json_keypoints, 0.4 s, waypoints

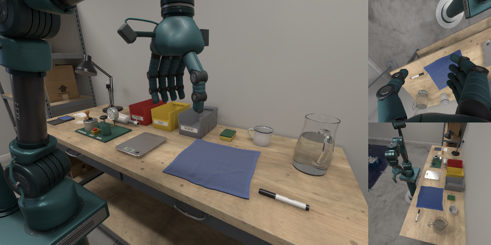R 170 -454 343, 1 -1 -100, 41 91 -1, 91, tips 0 -59 145, 35 50 146, 12 50 146, -12 50 146, -35 50 146. Camera -130 -651 423, 79 50 -35, 53 -85 -2
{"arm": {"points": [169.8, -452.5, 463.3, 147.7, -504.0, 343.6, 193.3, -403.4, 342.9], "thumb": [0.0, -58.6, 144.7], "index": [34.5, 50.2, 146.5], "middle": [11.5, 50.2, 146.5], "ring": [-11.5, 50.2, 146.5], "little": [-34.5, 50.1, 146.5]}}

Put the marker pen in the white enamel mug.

{"arm": {"points": [217.7, -514.2, 401.0, 192.4, -547.2, 281.4, 246.1, -487.2, 280.6], "thumb": [0.0, -45.3, 144.5], "index": [34.5, 31.4, 146.5], "middle": [11.5, 31.4, 146.5], "ring": [-11.5, 31.4, 146.5], "little": [-34.5, 31.4, 146.5]}}
